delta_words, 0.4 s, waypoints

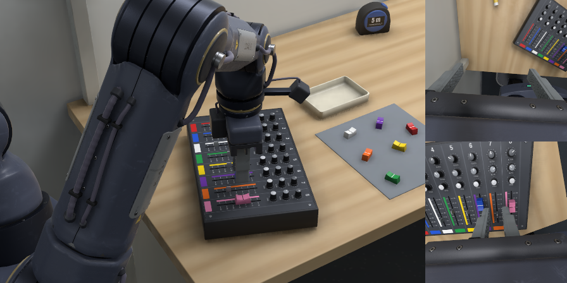R 18 717 854, -1 100 1, 13 1 -99, 20. L -110 512 1119, 0 100 0, 49 0 -87, 110. Camera 802, -2 61 79, 100 4 0

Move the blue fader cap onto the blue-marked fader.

R left 2 down 3 away 29 L away 1
